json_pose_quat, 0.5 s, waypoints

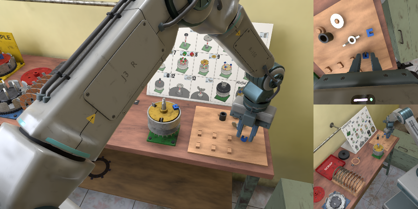R 636 -145 25, 0 0 -100, 3 -100 0, 26. Camera 72 -212 578, 63 44 -64, 56 -83 -2
{"arm": {"position": [0.636, -0.145, 0.025], "rotation": [0.001, 1.000, 0.016, -0.002], "gripper": 0.026}}

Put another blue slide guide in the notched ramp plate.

{"arm": {"position": [0.635, -0.143, 0.023], "rotation": [0.000, 1.000, 0.016, -0.001], "gripper": 0.008}}
